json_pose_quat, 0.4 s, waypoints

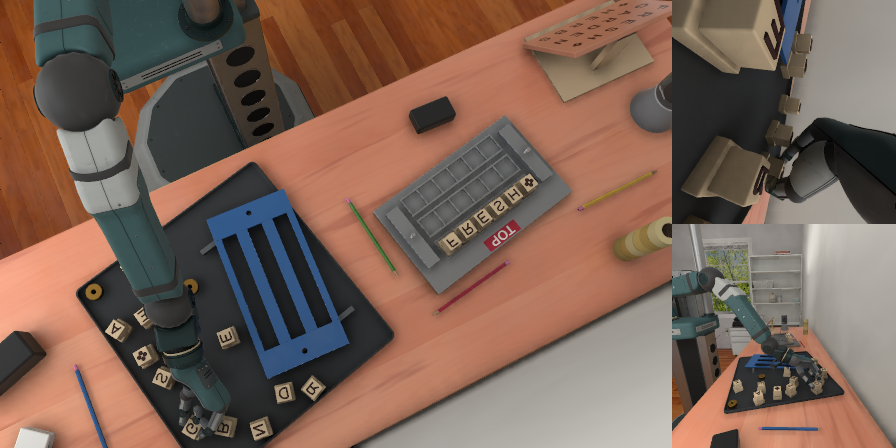R 253 742 788, 66 46 -60, -55 84 4, 12, tips 15 26 125, 15 64 126, 7 44 74. Base. Camera -10 768 1849, -10 -22 -97, -90 44 0
{"arm": {"position": [0.253, 0.742, 0.788], "rotation": [0.424, -0.247, 0.860, 0.143], "gripper": 0.012, "thumb": [0.015, 0.026, 0.125], "index": [0.015, 0.064, 0.126], "middle": [0.007, 0.044, 0.074]}, "base": [0.000, 0.000, 0.000]}

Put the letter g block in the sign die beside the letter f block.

{"arm": {"position": [0.253, 0.744, 0.786], "rotation": [0.365, -0.224, 0.897, 0.111], "gripper": 0.010, "thumb": [0.015, 0.028, 0.124], "index": [0.015, 0.062, 0.125], "middle": [0.007, 0.044, 0.072]}}
